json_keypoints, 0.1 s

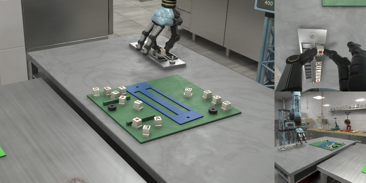R 471 -362 73, 10 -4 -99, 92 -37 11, 16, tips 0 -21 175, 30 94 176, 0 19 177, -30 94 176. Camera 1883 733 702, -68 -60 -42, -66 75 2
{"arm": {"points": [458.9, -357.2, 192.0, 453.8, -355.7, 70.8, 487.2, -369.2, 74.6], "thumb": [0.0, -20.6, 175.3], "index": [30.3, 94.5, 176.1], "middle": [0.0, 18.9, 177.3], "ring": [-30.3, 94.3, 176.5]}}

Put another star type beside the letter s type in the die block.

{"arm": {"points": [458.2, -356.8, 185.8, 460.0, -357.5, 65.3, 479.3, -365.3, 67.5], "thumb": [0.0, -7.6, 170.3], "index": [30.3, 94.1, 176.2], "middle": [0.0, 0.9, 170.2], "ring": [-30.3, 94.2, 176.6]}}
